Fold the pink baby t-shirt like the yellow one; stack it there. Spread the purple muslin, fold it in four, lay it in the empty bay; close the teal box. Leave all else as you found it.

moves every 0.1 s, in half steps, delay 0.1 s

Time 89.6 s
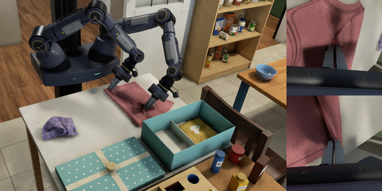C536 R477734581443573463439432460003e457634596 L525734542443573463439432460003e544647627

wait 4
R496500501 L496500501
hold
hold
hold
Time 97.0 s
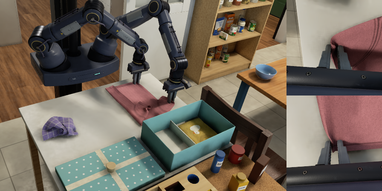C536 R513737604497600498416497445007e453631590 L560737565497600498416496445007e532631622

R492504497500500500495 L492504499500500500495
R490504497 L490504497500500500500
R492506497
R492504497 L492504499
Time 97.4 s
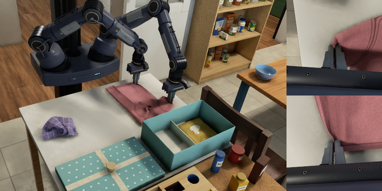C536 R512737604498600498416497445002e453630589 L559737565497600498416497445003e532631622

hold
L494504499
R496506499500498500500
hold
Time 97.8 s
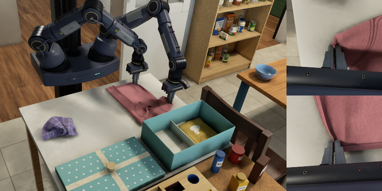C536 R511737603498600498416497445002e453630589 L558737565498600498416497445003e532631622

R494504499500500500500
hold
R496506501
hold
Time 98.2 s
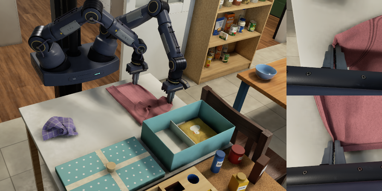C536 R511737603498600499416497445002e452630589 L558737564497600498416497445003e532631622

R496502501 L496498501
R496498501500500498500 L494488501502500498500
R496494501501500496500 L494478499501500496500
R494490501503500496500 L494470497501500496500
R494488501503500496500 L492466497503500496500
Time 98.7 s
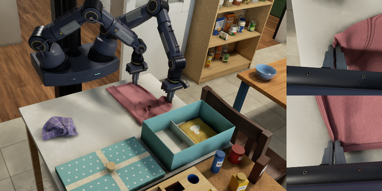C536 R511736603499600499416499445002e451628588 L558734564499600499416499445003e530629622

R494486499503500494500 L489464495505500493500
R494484497505500493500 L487462494505500491500
R494484497505500493500 L481462490505500491500
R492486497505500491500 L476466487505500491500
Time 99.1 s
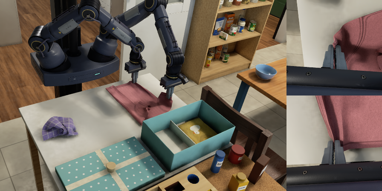C536 R510733602504600503416504445002e448625585 L555726563504600502417505445003e525624621

R487486496507500489500 L474464485507500491500
R487486494509500489500 L469466482509500489500
R487488492507500489500 L465468478509500489500
R485488492507500489500 L461472477508500487500
